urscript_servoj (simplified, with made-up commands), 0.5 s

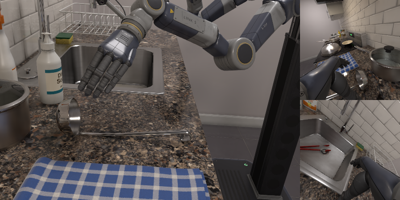R joints 10 55 -40 106 18 -116 40, 499 -75 1049, 0 0 -100, 100 0 0, 96, tips 15 -12 123, 21 106 124, 4 106 125, -13 107 122, -28 104 102. L joints 40 63 -23 52 -14 -68 74, 651 614 1030, 46 18 -87, -4 -98 -22, 96, tips 15 12 123, 21 -106 124, 4 -107 125, -12 -106 121, -28 -104 102. Torso joints 584. Camera 528 1230 1284, -1 -91 -42, -100 -1 7
right: servoj([0.1705, 0.9662, -0.6971, 1.8519, 0.3189, -2.0193, 0.6919])
right: rq_move(0)
right: set_thumb([0.015, -0.012, 0.123])
right: set_index([0.021, 0.106, 0.124])
right: set_middle([0.004, 0.106, 0.125])
right: set_ring([-0.013, 0.107, 0.122])
right: set_little([-0.028, 0.104, 0.102])
left: servoj([0.6898, 1.1062, -0.4086, 0.9051, -0.2430, -1.1945, 1.2986])
left: rq_move(0)
left: set_thumb([0.015, 0.012, 0.123])
left: set_index([0.021, -0.106, 0.124])
left: set_middle([0.004, -0.107, 0.125])
left: set_ring([-0.012, -0.106, 0.121])
left: set_little([-0.028, -0.104, 0.102])
set_torso([0.584])

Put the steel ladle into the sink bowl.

left: servoj([0.6907, 1.1158, -0.4046, 0.8706, -0.2551, -1.1624, 1.3197])
left: set_ring([-0.012, -0.106, 0.122])
left: set_little([-0.029, -0.105, 0.102])
